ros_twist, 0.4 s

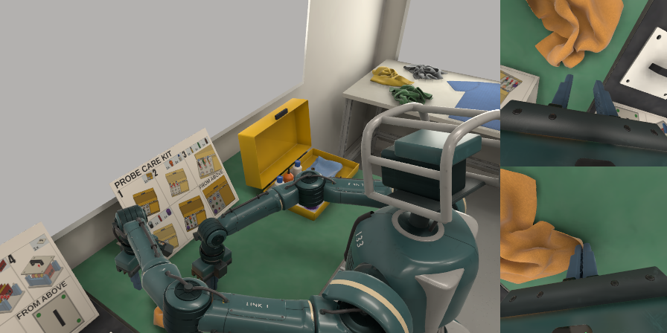R 486 147 816, 3 5 -100, -11 -99 -5, 2. L 593 293 912, 1 0 -100, -14 99 0, 36. Base. Camera -57 705 1753, 49 -67 -56, -81 -59 0

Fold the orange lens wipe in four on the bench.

right_twist: {linear: {x: -0.051, y: -0.035, z: 0.039}, angular: {x: -0.16, y: 0.03, z: 0.31}}
right_gripper: {position: 0.000}
left_twist: {linear: {x: -0.001, y: -0.085, z: -0.011}, angular: {x: 0.00, y: 0.00, z: 0.00}}
left_gripper: {position: 0.036}
cmd_vel: {linear: {x: 0.000, y: 0.000}, angular: {z: 0.000}}
